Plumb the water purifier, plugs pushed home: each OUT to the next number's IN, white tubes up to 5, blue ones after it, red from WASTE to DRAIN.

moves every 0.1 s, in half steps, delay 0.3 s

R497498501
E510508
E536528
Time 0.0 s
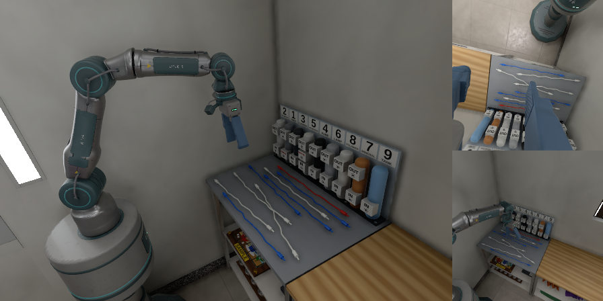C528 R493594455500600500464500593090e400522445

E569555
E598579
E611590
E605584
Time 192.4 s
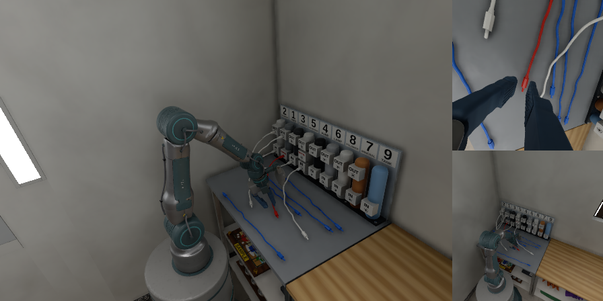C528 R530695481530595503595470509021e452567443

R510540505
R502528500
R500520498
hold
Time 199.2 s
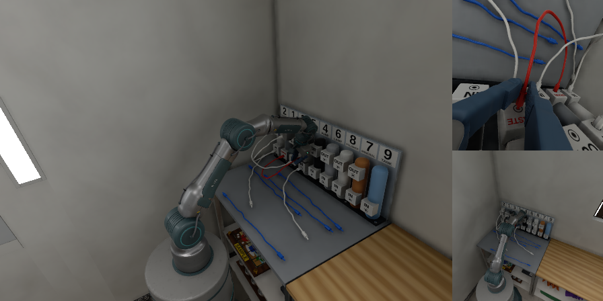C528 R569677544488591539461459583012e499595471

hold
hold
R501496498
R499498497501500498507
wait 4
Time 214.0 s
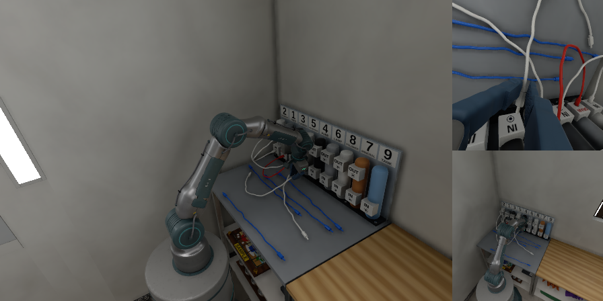C528 R564687522492592537471462588012e493587461

R507504503
hold
hold
hold
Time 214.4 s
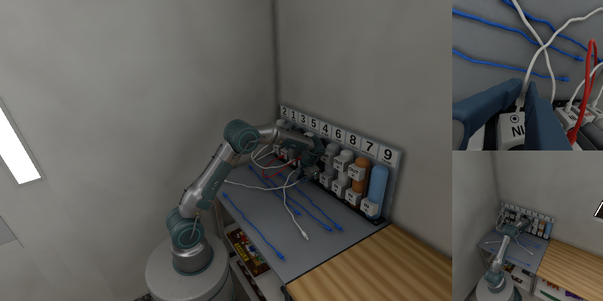C528 R571694523487591539462459583012e502594463

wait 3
R488500484498510499500
R478502466496524498500
R464502446496540498500
R453504433496550501500
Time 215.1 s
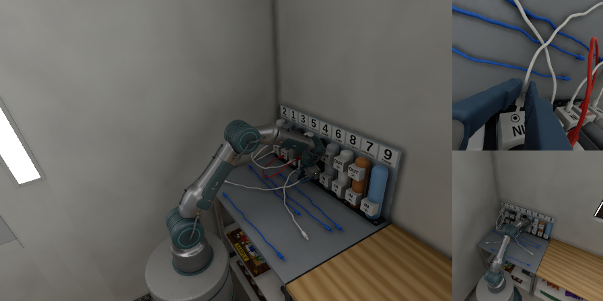C528 R572694524487591539462459583012e502594463

R449506425496556501500
R449506425494556501500
R449508426494556504500
R448508425494556504500
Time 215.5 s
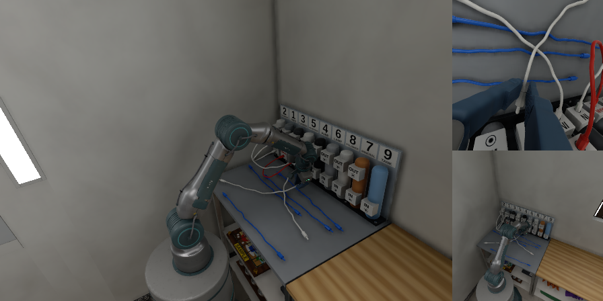C528 R565695514498592539485461591012e493585457

R447508423494556503500
R448506423495558503500
R449508423495558504500
R447508424494556505500
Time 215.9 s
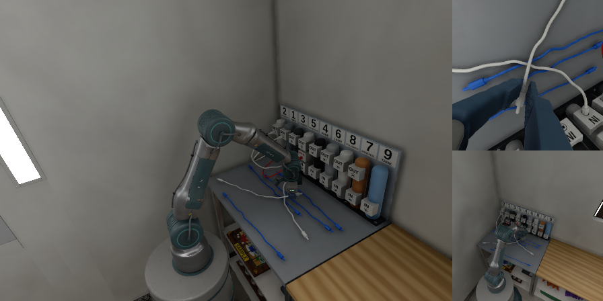C528 R555697498512593535524464590012e480576450

R449510426496554505500
R453512433497550505500
R466520452499534504500
R481528473497518503500
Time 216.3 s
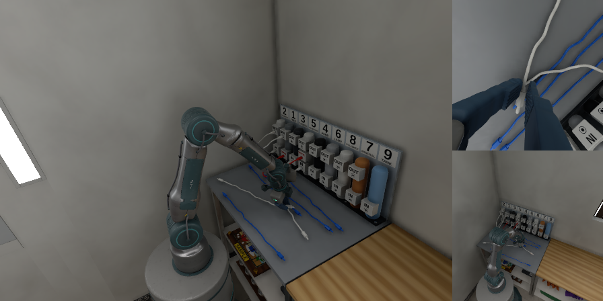C528 R544700482522594525560467573012e468571444

R493528490497508500500
R497520498
R497510498500500500500
hold
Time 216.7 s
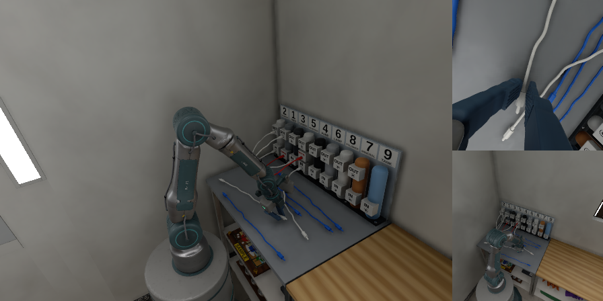C528 R537704471525595518578469555012e464570442

hold
hold
R499498502500500500510
hold
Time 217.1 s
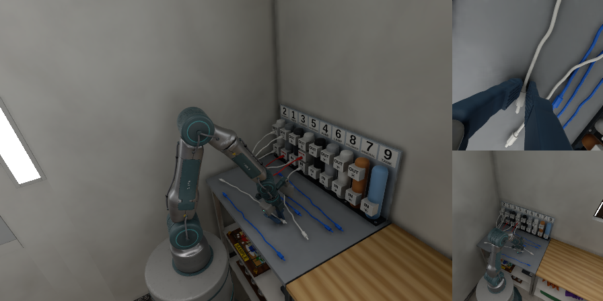C528 R536707471525595517578470554012e466570443

hold
R498498499
hold
hold
R498494499
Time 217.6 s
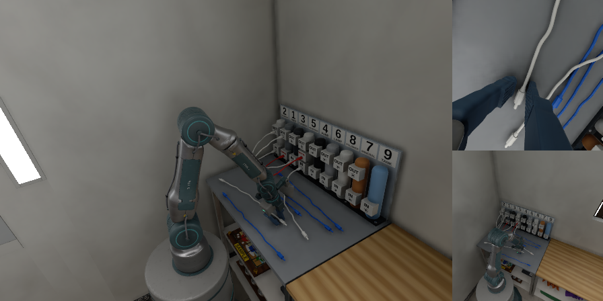C528 R536707471525595517579470554022e466570443

R500488500
R498476499
R496462495
R493452485
R486448475
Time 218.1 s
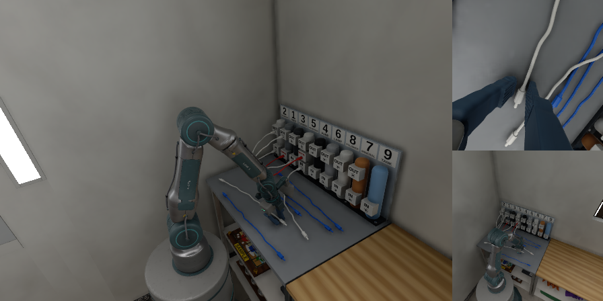C528 R536706471525595517578470554022e465570442

R484456474
R485468480
R492482487
hold
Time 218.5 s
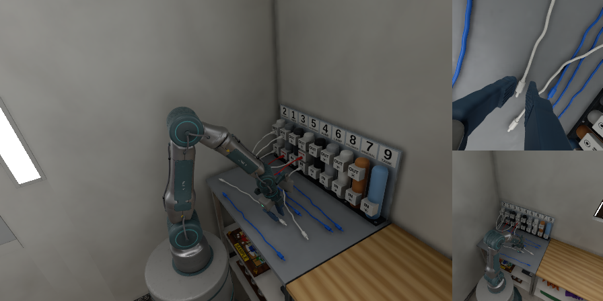C528 R535698468525595517578470554022e456568439

hold
hold
R497498500
hold
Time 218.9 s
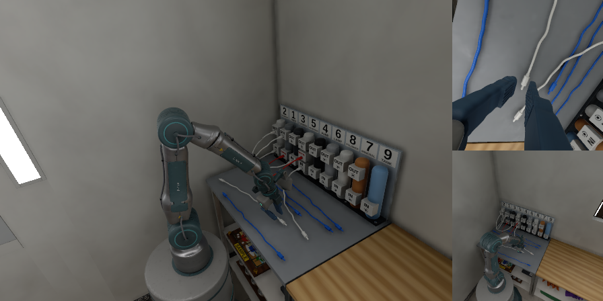C528 R533693465525595517578470554022e451567437

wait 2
R503510507500504500500
R509524516500508500500
R515538525500510500500
R516544527500512500500
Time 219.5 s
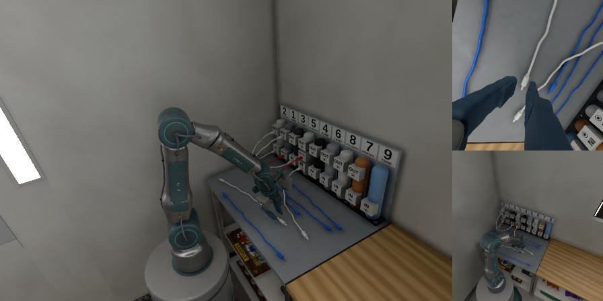C528 R533693465525595517578470554022e451567437

R512544519498510499500
R505538510499506497500
R501528503501502498500
R498518499
